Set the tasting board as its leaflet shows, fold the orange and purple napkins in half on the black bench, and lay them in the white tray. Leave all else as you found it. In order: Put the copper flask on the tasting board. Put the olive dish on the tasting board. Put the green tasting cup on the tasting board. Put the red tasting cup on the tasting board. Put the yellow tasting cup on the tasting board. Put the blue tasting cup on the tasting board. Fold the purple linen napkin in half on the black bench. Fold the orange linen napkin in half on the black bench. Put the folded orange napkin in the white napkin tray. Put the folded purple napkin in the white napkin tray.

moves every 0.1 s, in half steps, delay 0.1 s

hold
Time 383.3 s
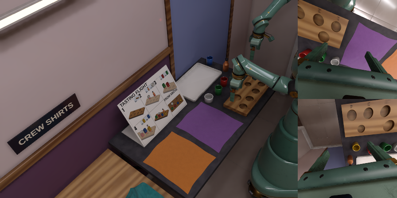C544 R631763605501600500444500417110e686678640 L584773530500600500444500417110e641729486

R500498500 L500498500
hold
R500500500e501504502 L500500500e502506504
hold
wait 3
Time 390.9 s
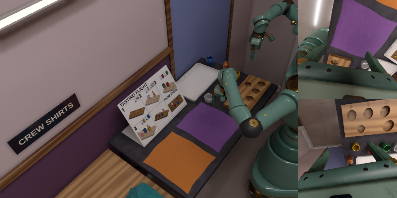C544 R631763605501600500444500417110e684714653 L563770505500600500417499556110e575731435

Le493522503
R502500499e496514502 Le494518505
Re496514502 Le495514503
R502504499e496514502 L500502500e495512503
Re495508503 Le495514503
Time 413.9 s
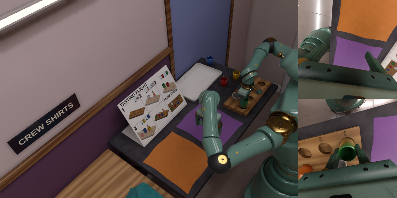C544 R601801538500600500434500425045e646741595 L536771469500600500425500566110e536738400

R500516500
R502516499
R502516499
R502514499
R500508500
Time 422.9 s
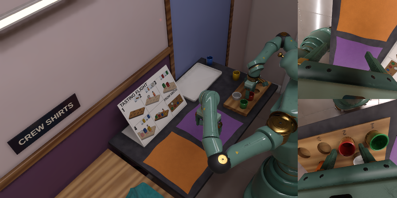C544 R614800555500600500433500425063e667739603 L536771469500600500425500566110e536738400

R437482583500510500500
R442496592500510500504
R456500602500510500500
R479500608501510502500
R505502611503512501500
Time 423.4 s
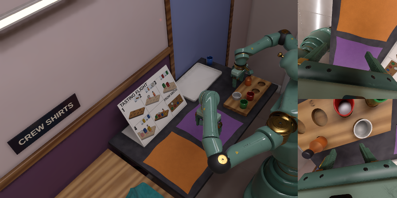C544 R599795578501600499427500431067e667735603 L536771469500600500425500566110e536738400

R528502610503512501500
R540502607501510502503
R538506589501508502500
R528514563502506499500
R517514537
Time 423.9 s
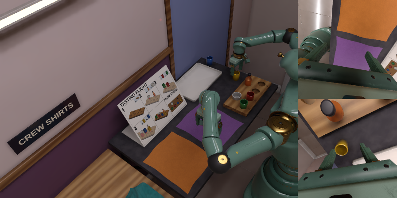C544 R605796606499600499421499439070e678735605 L536771469500600500425500566110e536738400

R507508515
hold
hold
hold
hold
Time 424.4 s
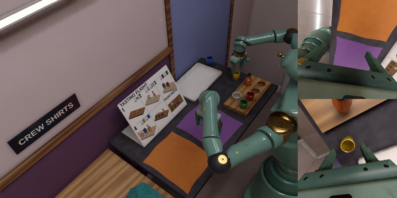C544 R607798610500600500420500440070e679736605 L536771469500600500425500566110e536738400

R502520499
R500542500
R500550500
R500544500
R502526499
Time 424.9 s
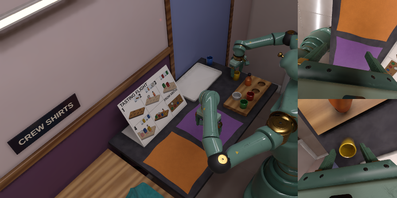C544 R607806610500600500420500439070e678739605 L536771469500600500425500566110e536738400

hold
hold
R500500500501500502469
hold
hold
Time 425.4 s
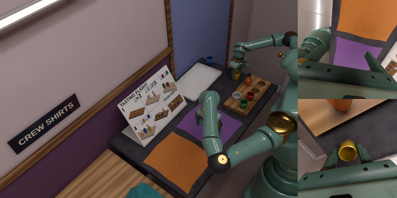C544 R607809610500600500420500440044e679741605 L536771469500600500425500566110e536738400

hold
R502496499
R502478499499500498493
R503456498500500500504
R519434500500498500500
R540426500500496500500
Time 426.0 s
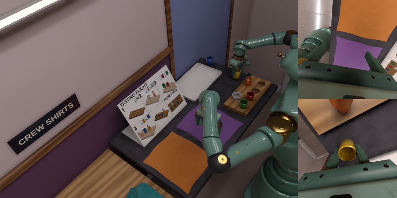C544 R608803610500600500421500439045e679739605 L536771469500600500425500566110e536738400

R569448501500494500500
R591478501499492498500
R599496488499490498500
R598502471499488498500
R581506445499486498500
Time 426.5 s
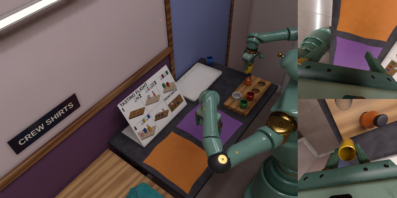C544 R628794609499600501425500434045e698734604 L536771469500600500425500566110e536738400

R562510422499488498500
R541512409499490498500
R530512407499490498500
R520516428500492500500
R511518455498494501500
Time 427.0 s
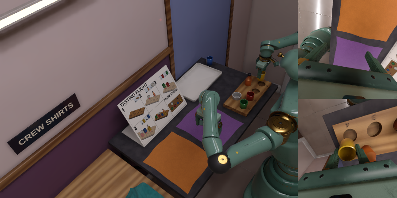C544 R641797588500600501432501426045e712737600 L536771469500600500425500566110e536738400

R506512477
hold
hold
hold
R498506501
R497514499
